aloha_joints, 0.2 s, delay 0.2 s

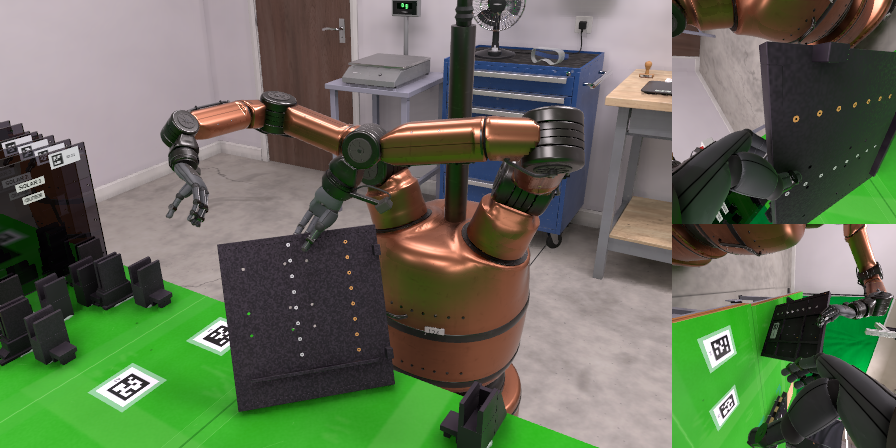R joints 98 58 98 95 -32 61 -116, 439 -422 234, 67 0 -74, 1 100 1, 71, tips 13 -2 104, 18 81 105, 3 81 105, -11 81 102. L joints 18 48 70 108 117 -48 99, 452 -86 258, 73 -19 -66, 61 62 50, 1, tips 14 -33 104, 18 -46 105, 6 -46 105, -10 -57 102. Torso joints 93. Camera 1243 542 768, -74 -52 -42, -56 83 -4
[0.311, 0.842, 1.225, 1.886, 2.044, -0.846, 1.734, 0.01, 0.014, -0.033, 0.104, 0.018, -0.046, 0.105, 0.006, -0.046, 0.105, -0.010, -0.057, 0.102, 1.717, 1.006, 1.709, 1.665, -0.565, 1.059, -2.018, 0.88, 0.013, -0.002, 0.104, 0.018, 0.081, 0.105, 0.003, 0.081, 0.105, -0.011, 0.081, 0.102, 0.093]

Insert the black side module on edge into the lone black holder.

[0.496, 0.985, 1.409, 1.564, 2.349, -1.067, 1.394, 0.00, 0.018, -0.064, 0.087, 0.017, -0.028, 0.095, 0.004, -0.035, 0.099, -0.010, -0.055, 0.101, 1.719, 1.006, 1.710, 1.666, -0.566, 1.059, -2.018, 0.89, 0.013, -0.003, 0.104, 0.018, 0.081, 0.105, 0.003, 0.081, 0.105, -0.011, 0.081, 0.102, 0.093]
